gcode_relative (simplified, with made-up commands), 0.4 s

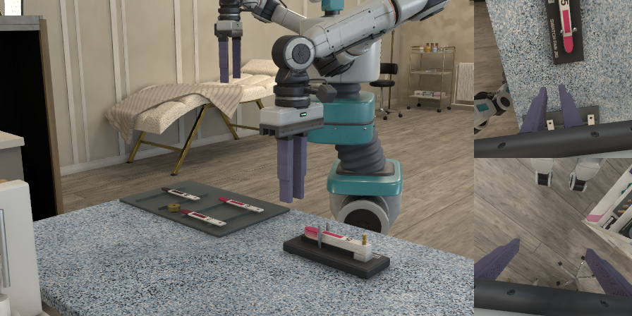R 372 -20 234, 0 0 -100, 0 100 0, 128. L 77 631 79, 0 1 -100, 50 87 0, 23. Camera -81 1610 387, 25 -94 -23, -97 -26 -1

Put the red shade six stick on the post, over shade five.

T2 G91 G1 X67.8 Y-63.2 Z-21.2
